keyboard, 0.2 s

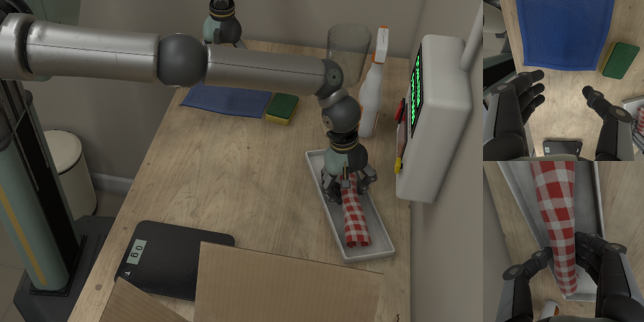R 247 932 809, 21 98 -1, -98 21 4, 33, tips 0 -25 144, 23 25 146, 0 25 147, -23 26 147. L -44 819 1123, 0 100 0, 97 0 -24, 61, tips 0 40 145, 23 -39 147, 0 -39 146, -23 -39 146. Base. Camera 966, 0 72 69, 100 0 0

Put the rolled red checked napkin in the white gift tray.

R> d1 r2 z23 thumb 0 -13 2 index 0 9 0 middle 0 9 1 ring 0 9 1
